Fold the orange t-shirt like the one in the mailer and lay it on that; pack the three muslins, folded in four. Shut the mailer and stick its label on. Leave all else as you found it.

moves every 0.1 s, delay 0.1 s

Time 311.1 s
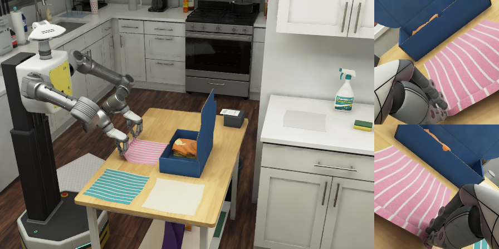C527 R409803759500600499597500477000t517542636i525554636m506549635r489552632e382708689 L422803808500600500403500524000t517458634i525445635m507447636r489448632e397758903

Rt502515495 Lt501490497
Rt502515495 Lt501490497
Rt502515495 Lt501490496
Rt502515495 Lt501490496
Rt502515495 Lt501490497
Rt502515495 Lt501490497
Rt502515495 Lt501490497
Rt502515495 Lt501490497
R500498499t502515495 L500498500t501490497
R502494499500500499500t502515495 L502494499499500499500t501490497
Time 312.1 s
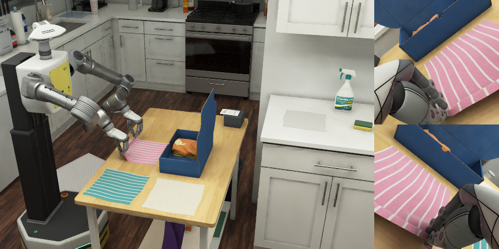C527 R410803759500600499597500476000t517542636i525554636m506549635r489552632e382708689 L422803808500600500403500524000t517458634i525446635m506448636r489448632e397758903

R505489498500500498500t502515495 L505489499499500498500t501490497
R508485497500500498500t502515495 L509484498500500498500t501490497
R511483496500500497500t502515495 L512482497500500497500t501490497e510489497
R514483495499500496500t502515495 L514483496499500496500t501490496e510488497
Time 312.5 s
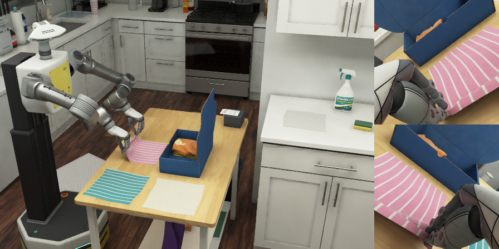C527 R413797757503600499597497476000t517542636i525554636m506549635r489552632e381704687 L426797807503600499403503524000t517458635i525445635m506448636r489448632e399755902

R517485495499500496500t502515495 L517486495499500496500t501490496
R519487495499500495500t502515495e500489501 L519487495499500495500t501490497
R521489495499500495500t502515495 L521489495498500495500t501490497
R522492495498500494500t502515495 L522492495498500495500t501490497
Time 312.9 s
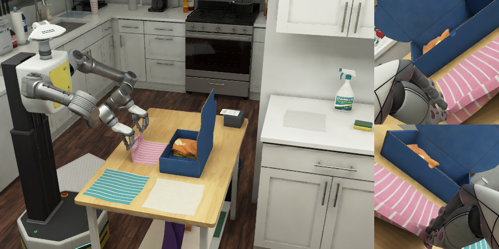C527 R422792755509600498597490477000t517542636i525554636m506549635r489552632e381699687 L434792805509600498403510524000t517458634i525446635m506448636r489448632e402752901

R522496495498500494500t502515495 L522496494498500494500t501490497
R522500494499500494500t502515495 L522499494499500493500t501490497
R522504494499500494500t502515495e502507502 L522503494499500493500t501490497
R521507494498500493500t502515495e504509504 L521507494498500493500t501490497
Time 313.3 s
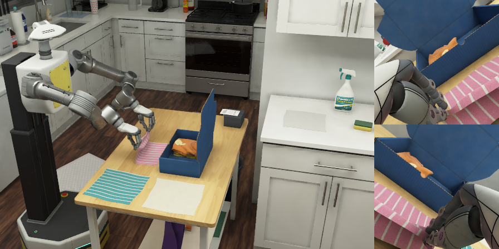C527 R432792753517598496596482477000t517542636i525554636m506549635r489552632e381700687 L445792802518598496404518523000t517458634i525446635m506448636r489448632e403752899

R520509495498500493500t502515495e504512505 L520510495498500493500t501490497e500504496
R518511495499500493500t502515495e504516505 L518512496498500493500t501490497
R516512496499500493500t502515495 L517512496498500493500t501490497
R513516496499500494500t502515495 L513516497498500494500t501490497
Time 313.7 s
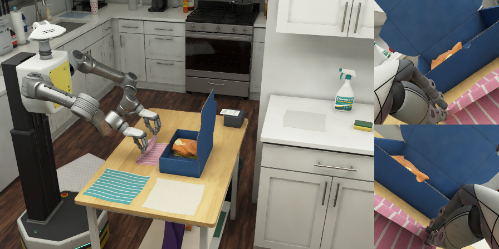C527 R441796750527596493593472477000t517542636i525554636m506549635r489552632e382706689 L454796800527596494407528523000t517458635i525446635m506448636r489448632e403754897

R511516497499500494500t502515495 L511516498498500495500t501490496
R508514498499500495500t502515495 L507514498498500496500t501490496
R504510499t502515495 L504510499499500496500t501490497
R501504499500500498500t502515495 Lt501490497
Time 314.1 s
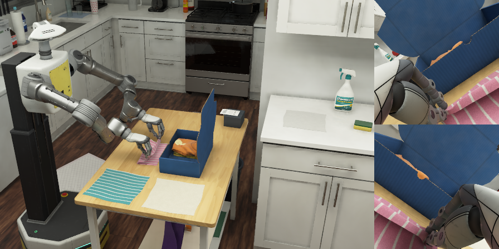C527 R446803749533594492591466478000t517542636i525554636m506549635r489552632e383713691 L458803799533594492409534522000t517458634i525446635m506448636r489448632e400758896

Rt502515495 L500501500t501489497
Rt502515495 L499499500t501490497
Rt502515495 Lt501490497
R499498501t502515495 L498498501t501490497
R496495501500500501500t502515495e503493503 L496495501500500501500t501490497
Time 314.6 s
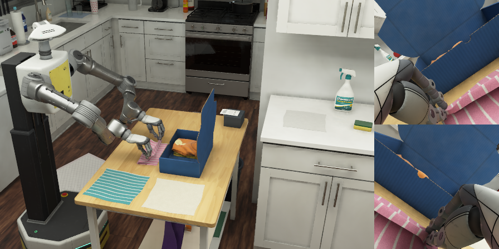C527 R445803749533594492591466478000t517542636i525554636m506549635r489552632e383713690 L458803799533594492409534522000t517458635i525446635m506448636r489448632e400759896

R493491502500500502500t502515495e501488499 L493491502500500502500t501490497
R490488502501500503500t502515495 L490488503501500503500t501490496
R487487503501500504500t502515495 L487487503501500504500t501490496
R485488503501500504500t502515495 L485488503501500504500t501490497
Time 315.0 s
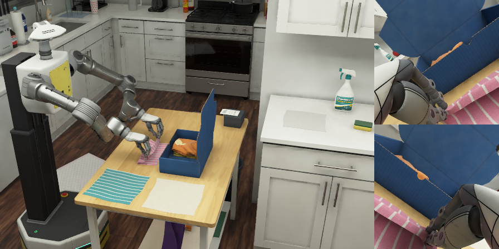C527 R442799750530595493592469477000t517542636i525554636m506549635r489552632e382709689 L455799800530595492408531522000t517458634i525446635m506448636r489448632e401757898

R484490504501500505500t502515495 L484490503501500504500t501489497e504492503
R484492504501500505500t502515495 L484493504502500505500t501489497
R483495505501500505500t502515495 L483496504502500505500t501490497
R480499505501500505500t502515495e501496501 L481499505502500506500t501490496
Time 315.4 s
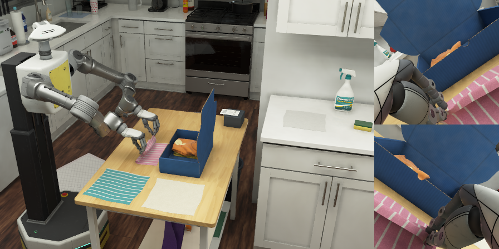C527 R436796752524597494594476477000t517542636i525554636m506549635r489552632e381706688 L448796802524597494406525523000t517458635i525446635m506447636r489448632e401755899

R478501506501500506500t502515495e502496502 L478501505502500506500t501490496i498506498
R478503506501500506500t502515495e500498500 L478502505501500506500t501490496
R480503505501500506500t502515495e500500500 L480503505501500506500t501489497
R486502503501500506500t502515495e500497499 L486501503502500506500t501489497e500499501
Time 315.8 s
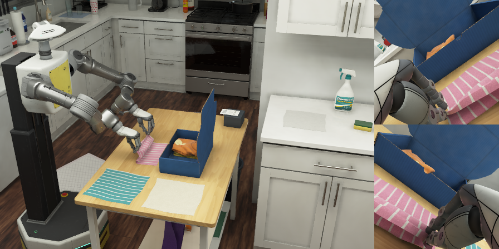C527 R427797754516599496596484477000t517542636i525554636m506549635r489552632e381704688 L439797804516599496404516523000t517458634i525446635m506448636r489448632e400755901

R494501501501500504500t502515495 L494501501t501489497i499505498e503499499
R505500498500500500500t502515495 L506500498500500500500t501490496
R514499496499500497500t502515495 L514500497499500497500t501489496
R518500496499500495500t502515495 L518500496499500495500t501489496
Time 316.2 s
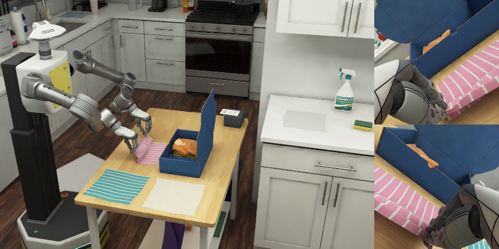C527 R426797754513599496596487477000t517542636i525554636m506549635r489552632e381704688 L439798804513599497404513524000t517458634i525446635m506448636r489448632e401755900

R518501496499500494500t502515495e502504503 L518501495499500494500t501489497
R517503495499500494500t502515495e502506503 L517503495499500494500t501489497
R516505496499500493500t502515495e503510505 L515505496498500493500t501489496
R514508496498500493500t502515495 L514507497498500493500t501489496
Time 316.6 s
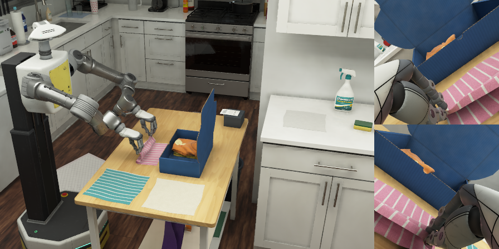C527 R434799752520598495595479477000t517542636i525554636m506549635r489552632e382707689 L447799802521598495405521523000t517457635i525446635m506448636r489448632e401756898

R513508496498500493500t502515495 L513508497498500493500t501489496
R511510497499500494500t502515495 L511510497498500494500t501489496
R508511498499500494500t502515495 L508511498498500494500t501489496
R506509498499500495500t502515495 L506509499499500495500t501489496
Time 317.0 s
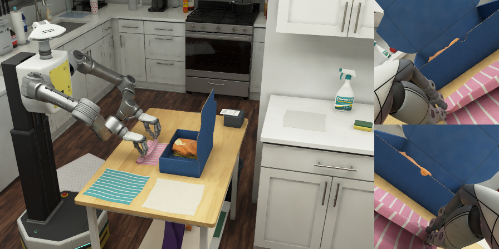C527 R441803751529595493593470477000t517542636i525554636m506549635r489552632e382713690 L453803800529595493407530523000t517457634i525446635m506448636r489448632e399759897

R503507499499500497500t502515495 L503506499499500497500t501490497
Rt502515495 L501503500t501490497
R499500500500500499500t502515495 Lt501489497
Rt502515495 Lt501489496
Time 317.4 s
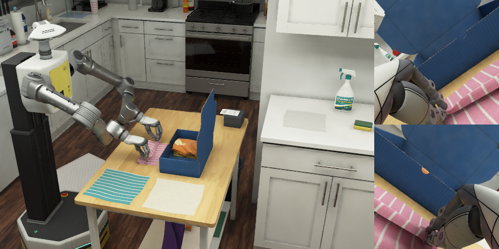C527 R442805750533594492591466478000t517542636i525554636m506549635r489552632e382715691 L455805800533594492409534522000t517457634i525446635m506448636r489448632e398761897

Rt502515495 L499499500t501490496
Rt502515495 Lt501490496
R500500500t502515495 L500500500t501490497
R503503499t502515495 L504502499t501490497
R506505498t502515495e503501504 L506505498t501490497e504499496
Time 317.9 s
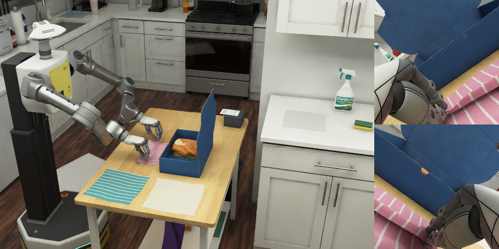C527 R442805750533594492591466478000t517542636i525554636m506549635r489552632e382716691 L455806800533594492409534522000t517457634i525446635m506448636r489448632e398761897

R507506498t502515495 L507506498t501490497
R506504498t502515495 L506505499t501490497
R503501499t502515495 Lt501490496
Rt502515495 Lt501490496
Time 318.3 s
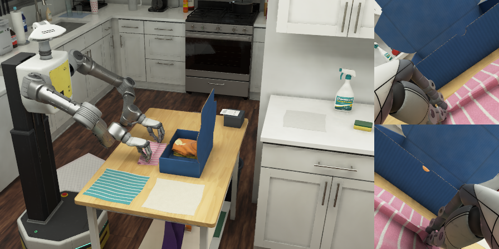C527 R446808749533594492591466478000t517542636i525554636m506549635r489552632e383717692 L458808799533594492408534522000t517457634i525446635m506447636r489448632e399761895

Rt502515495 L499499500t501490496
Rt502515495 Lt501490497
R501500500t502513496i498493498m500500499 L500499499t501491498i499504499m500504498
R504499499t500506497i499501499m501507500r500506500 L504499499t500498499i500498500m501497499r500493500
